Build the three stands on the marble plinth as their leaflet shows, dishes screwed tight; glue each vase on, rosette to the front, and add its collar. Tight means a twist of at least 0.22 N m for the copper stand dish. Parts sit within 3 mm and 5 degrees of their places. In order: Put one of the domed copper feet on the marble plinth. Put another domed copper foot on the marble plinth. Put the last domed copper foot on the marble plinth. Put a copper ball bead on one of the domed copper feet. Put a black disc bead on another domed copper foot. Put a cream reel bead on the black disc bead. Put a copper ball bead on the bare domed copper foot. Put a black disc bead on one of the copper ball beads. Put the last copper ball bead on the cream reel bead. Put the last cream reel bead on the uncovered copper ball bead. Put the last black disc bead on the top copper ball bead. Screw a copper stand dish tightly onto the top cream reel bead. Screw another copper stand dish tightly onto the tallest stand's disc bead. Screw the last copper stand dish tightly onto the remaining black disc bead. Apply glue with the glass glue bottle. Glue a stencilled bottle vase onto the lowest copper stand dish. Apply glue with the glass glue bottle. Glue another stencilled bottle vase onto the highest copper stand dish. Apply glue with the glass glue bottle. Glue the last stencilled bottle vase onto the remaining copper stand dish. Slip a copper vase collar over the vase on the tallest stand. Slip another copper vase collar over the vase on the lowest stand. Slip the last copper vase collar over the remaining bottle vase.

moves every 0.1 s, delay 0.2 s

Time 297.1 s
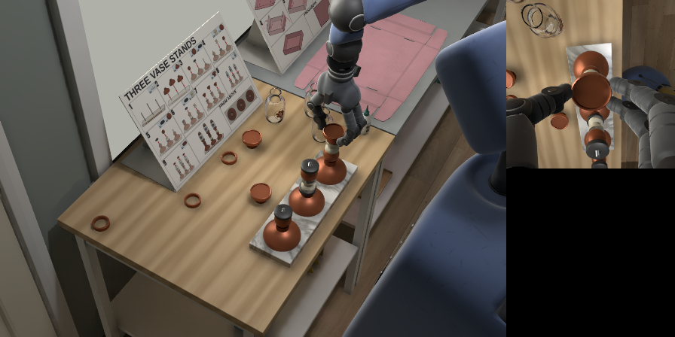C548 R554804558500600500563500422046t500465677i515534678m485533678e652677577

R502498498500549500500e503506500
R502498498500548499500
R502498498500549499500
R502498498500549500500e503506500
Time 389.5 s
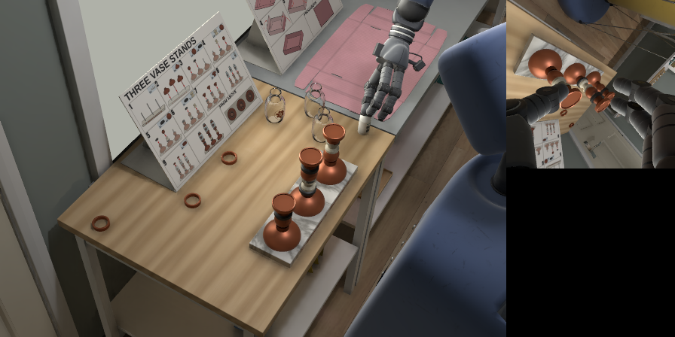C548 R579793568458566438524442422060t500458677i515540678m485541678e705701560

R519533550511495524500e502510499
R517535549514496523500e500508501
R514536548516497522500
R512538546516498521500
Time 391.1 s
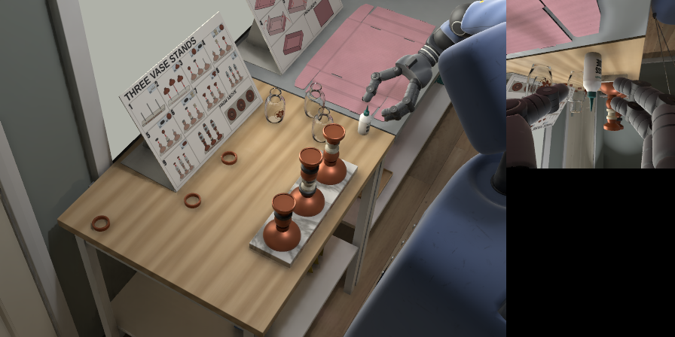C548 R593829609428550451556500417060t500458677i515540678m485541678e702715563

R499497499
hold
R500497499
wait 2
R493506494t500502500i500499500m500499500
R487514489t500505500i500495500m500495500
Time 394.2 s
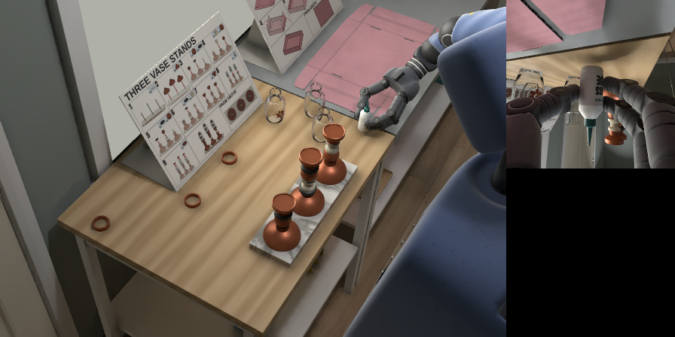C548 R584832601429550451556498417026t500476676i515524678m485523678e703716562

R492456454477504483500
R491457451476504481500
R489458450476503480500
R486460449476503478500
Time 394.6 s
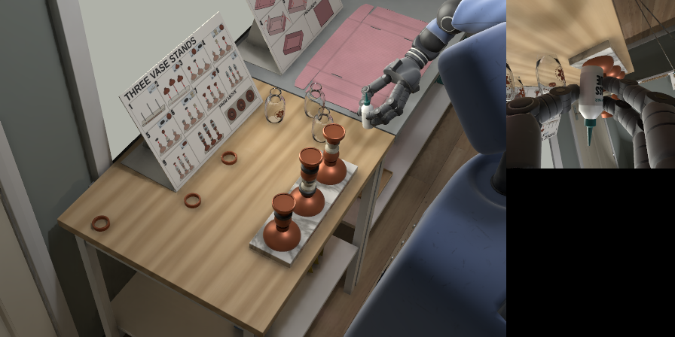C548 R581814584436549441545461420025t500476676i515524678m485523678e708713559

R484463449477503475500
R482465448477503473500
R479467447477503472500e480494513
R476470446478503470500e474494515
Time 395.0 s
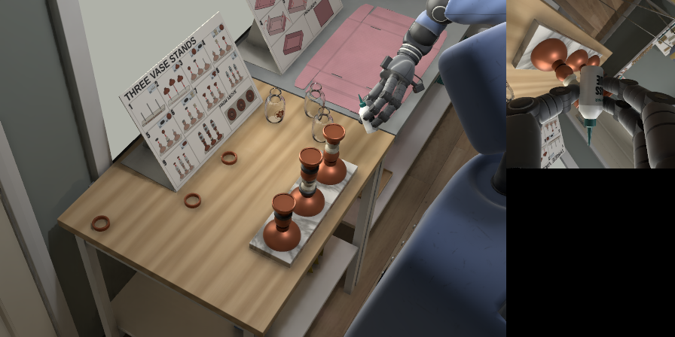C548 R576799563448547429521426436025t500476676i515524678m485523678e706711560

R473474446480503467500e467493518
R469479445481502465500
R466483446483502464500
R463489447486502462500
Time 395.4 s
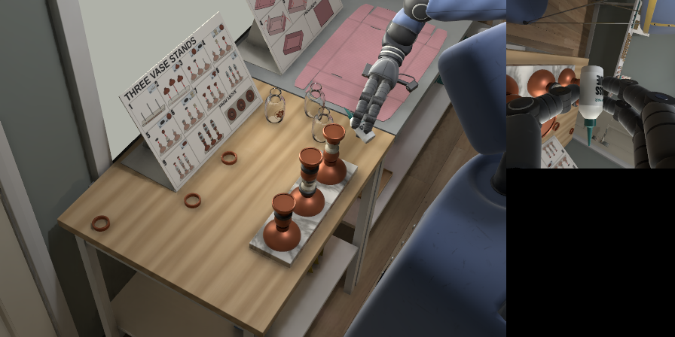C548 R566787541464543418480410462025t500476676i515524678m485523678e694708567

R461493447489502460500
R458499449491502460500e429506525
R456504451492502461500e424511521
R456507455496502463500e422512516
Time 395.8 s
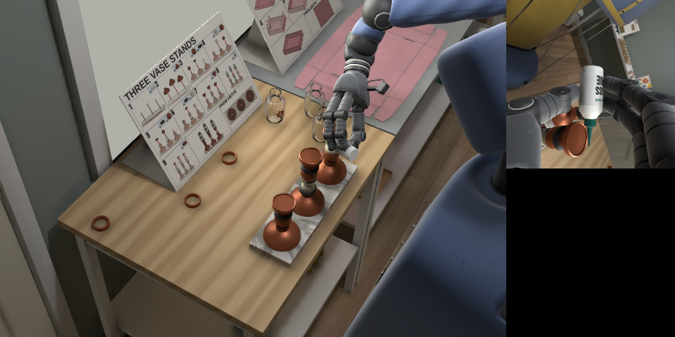C548 R551783519485541410432429479025t500476676i515524678m485523678e669710578

R457511459499502465500e422513513
R460513464501502465500e422513507
R464516468501502466500e425516503
R473516476501501477500
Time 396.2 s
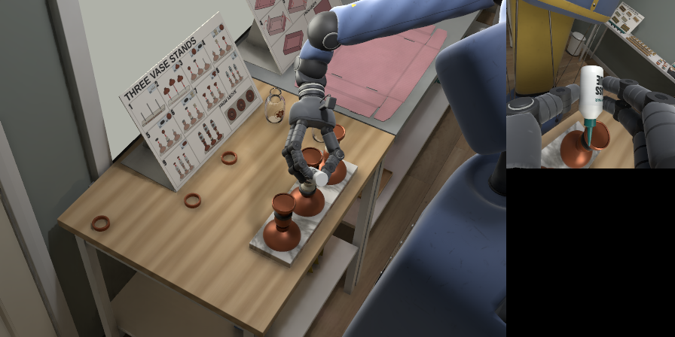C548 R533788502504539408405473484025t500476676i515524678m485523678e635716583

R484516484
R494510492
R499504496
hold
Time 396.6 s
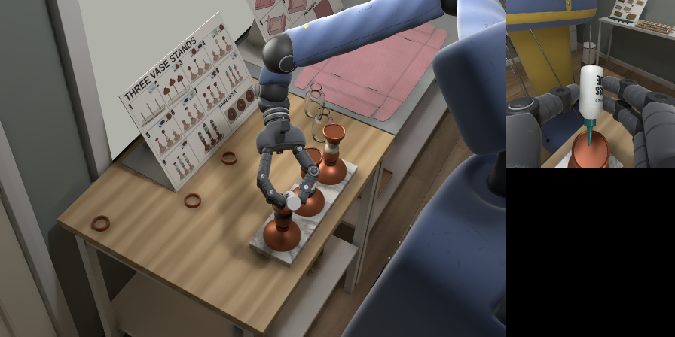C548 R523795493514537408401501485025t500476676i515524678m485523678e619721583

hold
hold
hold
R500499499
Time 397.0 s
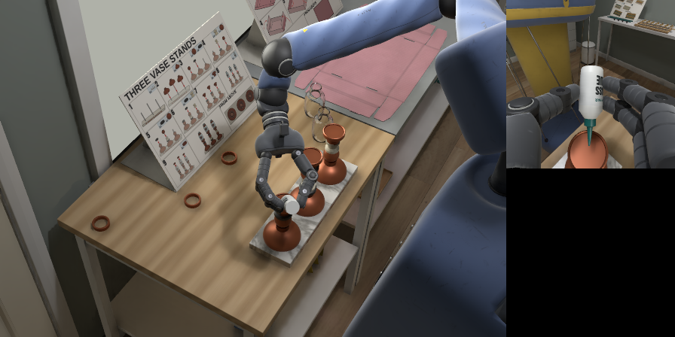C548 R523795493514537408401500485025t500476676i515524678m485523678e619721583

hold
hold
hold
R497503498
R494507498
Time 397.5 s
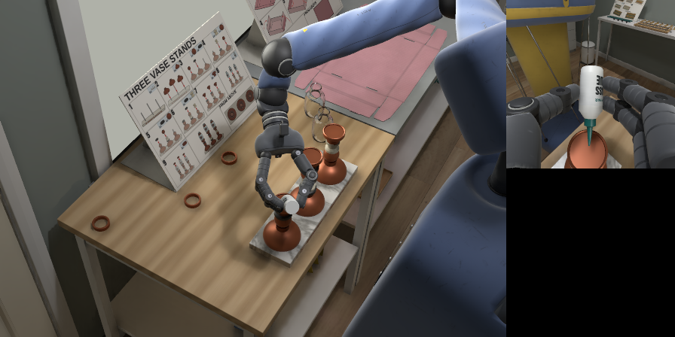C548 R523795493514537408401500485025t500476676i515524678m485523678e619721583

R493509497500500499500
R494508497
R497505496
R501502494
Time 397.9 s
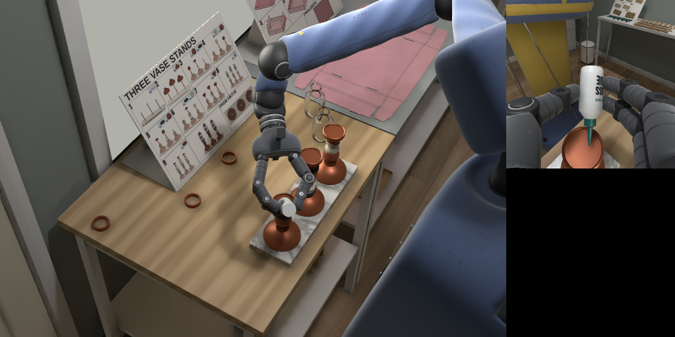C548 R521798493514537408401501485025t500476676i515524678m485523678e616723582

R505500492
R508499492
R509499495
R510499499
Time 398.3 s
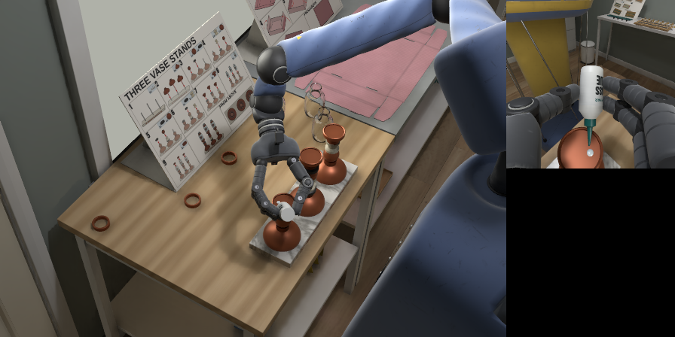C548 R521800491514537408401501485025t500476676i515524678m485523678e617725582

R509499503
R507498507
R503498508e500490501
R499499509
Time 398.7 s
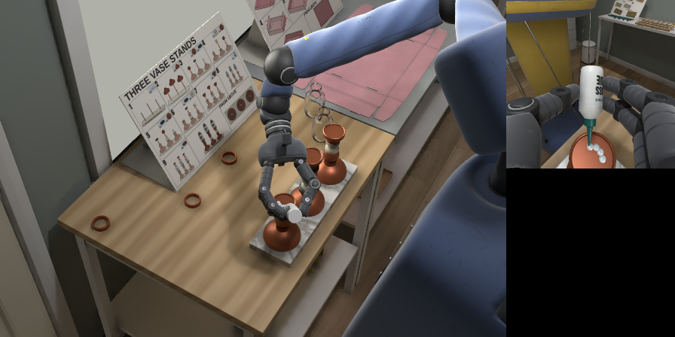C548 R525800492514537408401500485025t500476676i515524678m485523678e621724583

R495499507
R492499505
R490499501
R490499497
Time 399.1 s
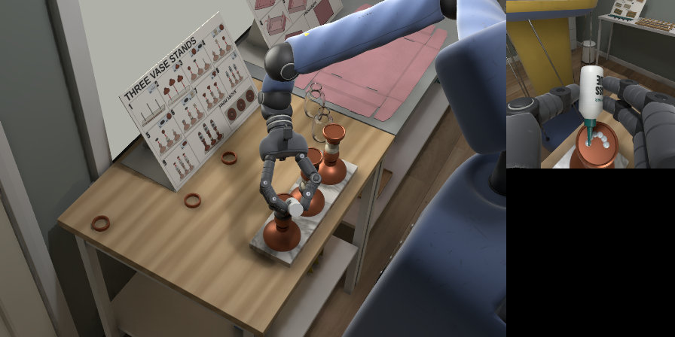C548 R525800496514537408401500485025t500476676i515524678m485523678e619721583

R492499493
R493498491
R496495491
R499493493
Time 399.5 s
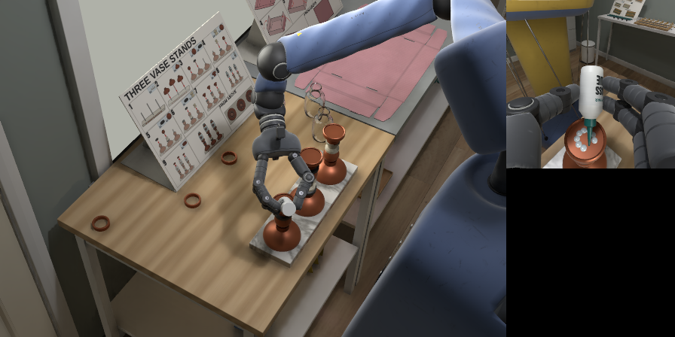C548 R521800495514537408401501485025t500476676i515524678m485523678e615723582

R500494496
hold
hold
hold
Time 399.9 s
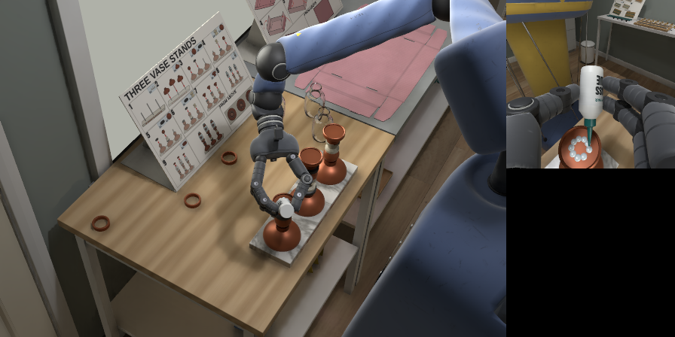C548 R520798493514537408401501485025t500476676i515524678m485523678e616723582

R511496503500500506500
R524493509499500514500e540489503
R540492515499500522500e563481502
R549493519499500526500e575483499
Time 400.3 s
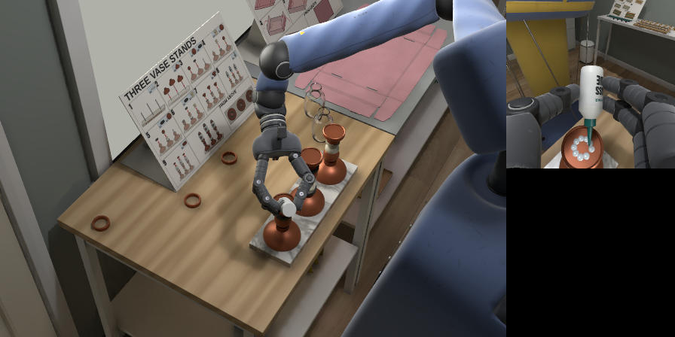C548 R524797495511538408401492485025t500476676i515524678m485523678e624721583

R552494522499500529500e582489494
R551496524499499531500e580493489
R550498526500499532500e578493484
R550499530503499534500e578490480
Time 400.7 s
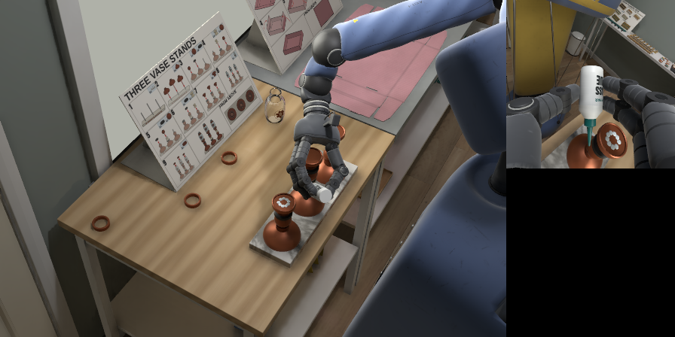C548 R545795504495538408413452485025t500476676i515524678m485523678e657716581

R550500535507499536500
R548503540509499538500
R545506544511498538500
R541509548514497538500
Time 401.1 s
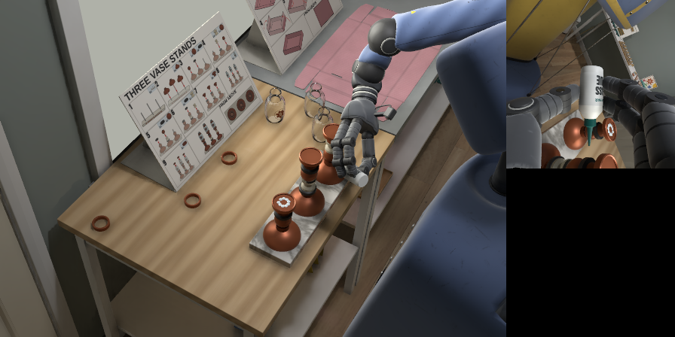C548 R566796519475538411449417478025t500476676i515524678m485523678e690713569

R535512551518497537500e541497475
R528514554519498535500e531498480
R523516556521497534500
R518518557523497531500
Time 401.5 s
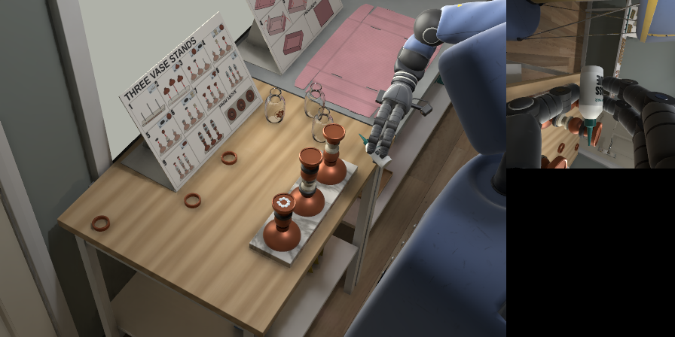C548 R581801541456540419498410456025t500476676i515524678m485523678e709712558

R513520558525497529500
R507521559525497527500
R503522559525496524500
R498522559526496521500
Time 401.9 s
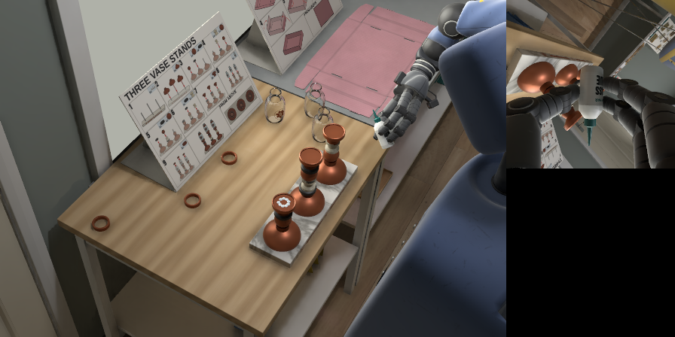C548 R587808563443543430532433433025t500476676i515524678m485523678e714713555

R495524558527496520500e484500512
R493526556528496520500
R493530550525497518500
R494536537517499511500
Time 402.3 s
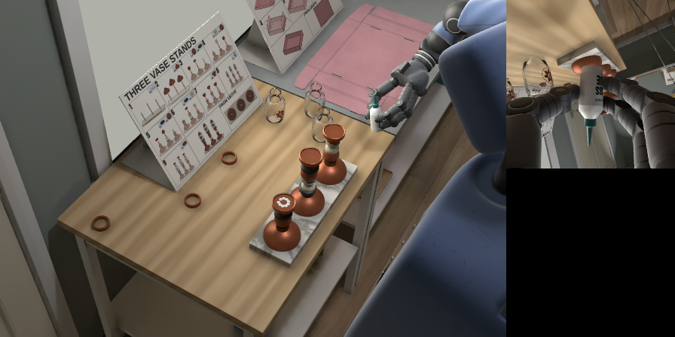C548 R587819588434547442552474419025t500476676i515524678m485523678e709714558

R495537523508500505500
R496531510503501501500
R498523501
R499514498
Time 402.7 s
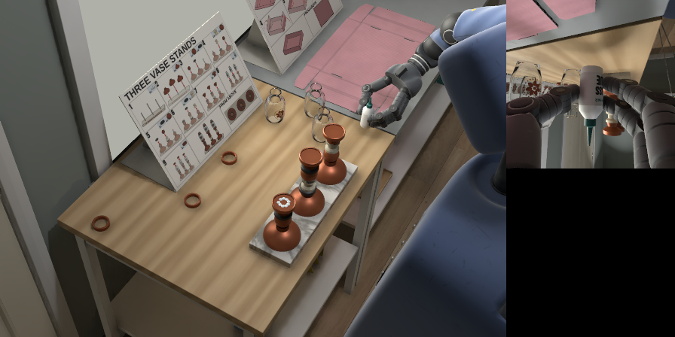C548 R585835603428548449557498418025t500476676i515524678m485523678e700719564

R499508498
hold
hold
Rt500507498i500494498m500493497
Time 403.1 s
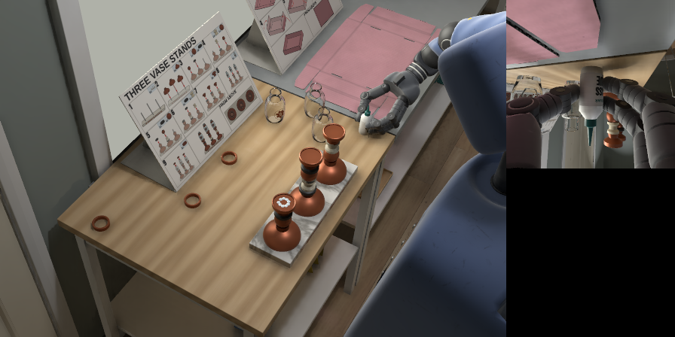C548 R585839603428548450556499417025t500476676i515524678m485523678e699721564

R499500500t500502499i500498499m500497499
R500499500t500499500i500501500m500501500
R500497499t500498500i500502500m500502500
R499486498t500497500i500503500m500503500
R497471498t500496500i500504500m500504500
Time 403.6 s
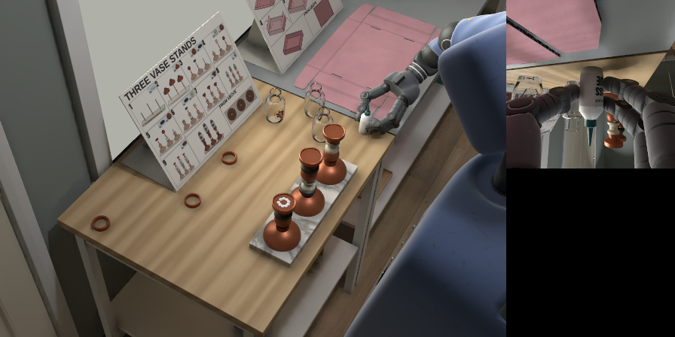C548 R585839603428549450556499417028t500474676i515525678m485525678e699721564

R495454498t500496500i500504500m500505500
R491444499502498500500t500497500i500502500
R477446501511491498500
R461456504521483497500e469480518
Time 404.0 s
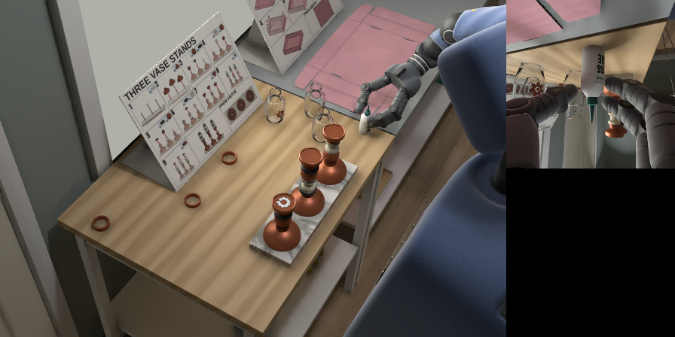C548 R584826603428549451556499417037t500470676i515530678m485529678e704716561

R446469505528475495500e446483529
R441482505530471494500e430480533
R439487505531468493500e421479533
R441488504530467492500e420483530
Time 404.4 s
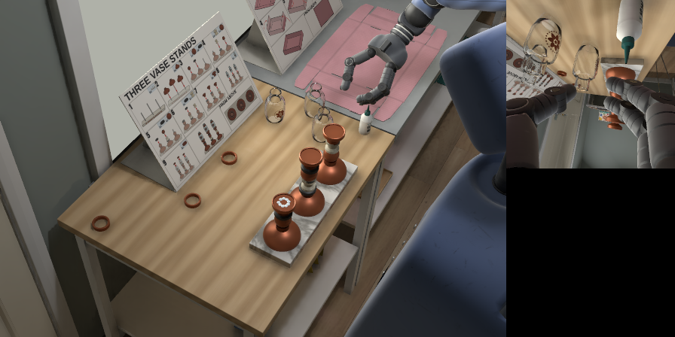C548 R568811605443567452575519437039t500469676i515530678m485531678e688707570

R444489502529467492500e420485524
R447490502527467491500
R449490502526467490500
R450491502525467490500
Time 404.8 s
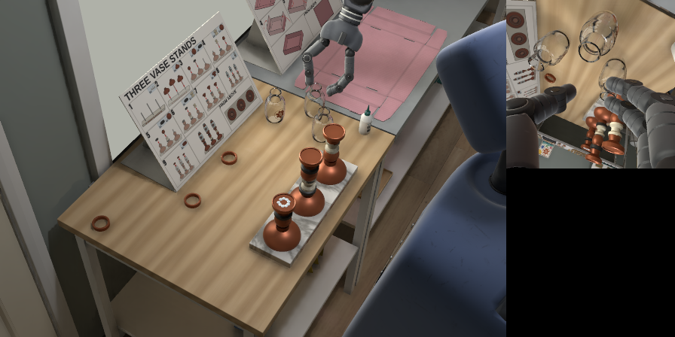C548 R548808608467587463594528480039t500469676i515530678m485531678e665702578

R452493502523467489500
R458498501522469489500
R467506500518475491500e436482494
R481514499511486495500e459497496
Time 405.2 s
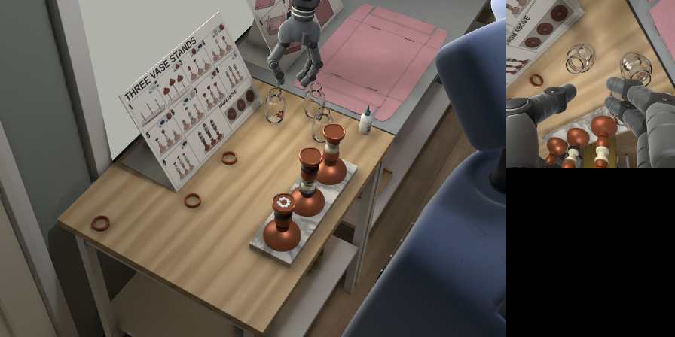C548 R526805610495599488592509538039t500469676i515530678m485531678e625687581

R492517499
R498510500
hold
hold
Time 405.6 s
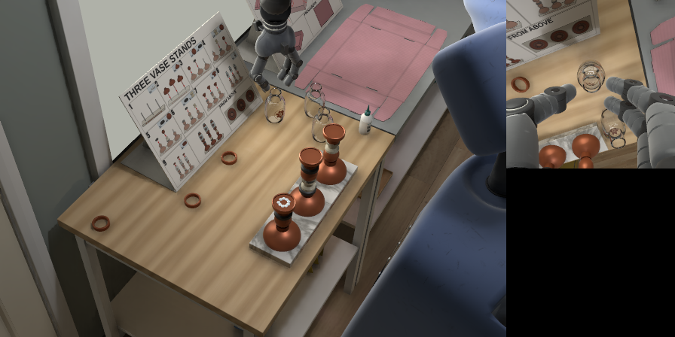C548 R519811611502600501584498554039t500469676i515530678m485531678e615686581

hold
hold
R501507498i500499500m500498499
R501515498
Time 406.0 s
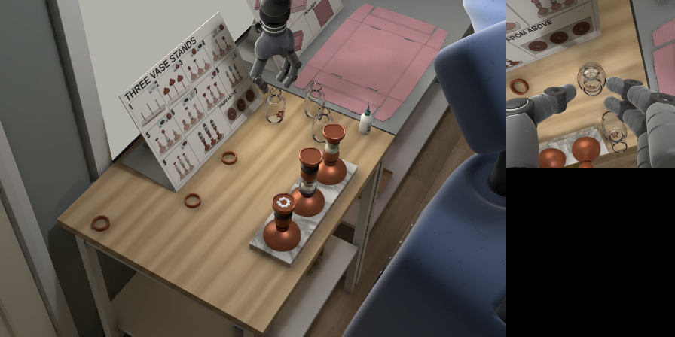C548 R518811611502600501584498554039t500469676i515530678m485531678e615686581

R501519497500500499500m500499500
R501516497
R501512497
R501508498
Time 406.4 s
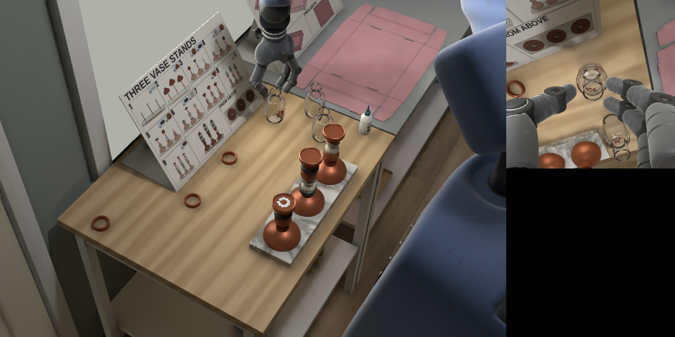C548 R519817610503600501584497554038t500469676i515529678m485529678e613690581

R500503498
hold
hold
hold
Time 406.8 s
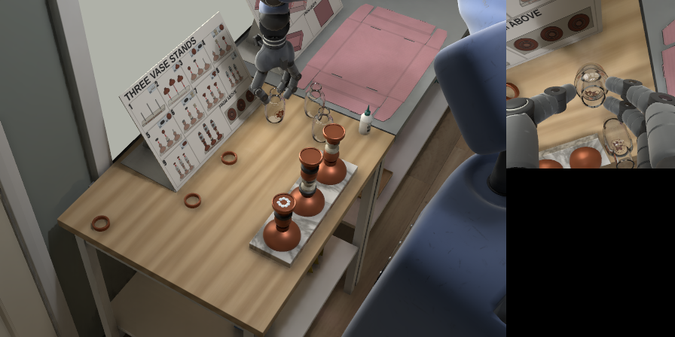C548 R519821610503600501584497554038t500469676i515529678m485529678e613692581

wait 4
Rt500504500i500495500m500495500
hold
Rt500504500i500495500m500495500
Rt500504500i500495500m500495500
Rt500504500i500495500m500495500
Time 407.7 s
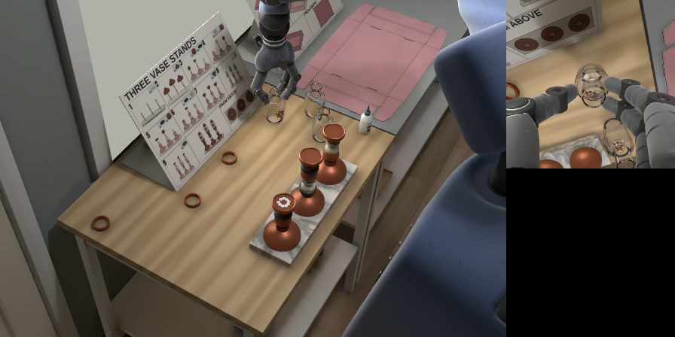C548 R519821610503600501584497554031t500472676i515525678m485525678e613692581

Rt500504500i500499500m500495500
Rt500499500i500501500m500498500
Rt500503499i500497499m500498499
Rt500506498i500493498m500495498
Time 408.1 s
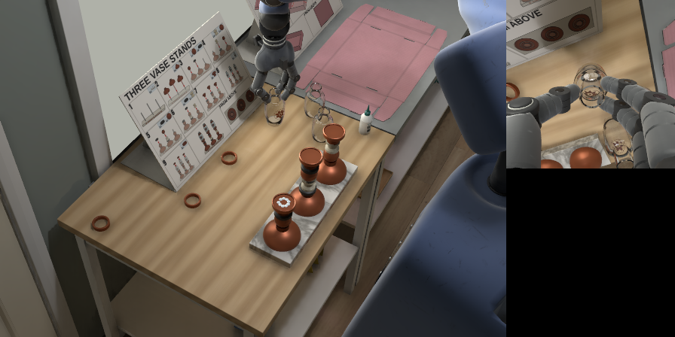C548 R519821610503600501584497554025t500475677i515523678m485522679e613692581

hold
R500492498t500506498
R500481497
R498467491500499500500t500507498
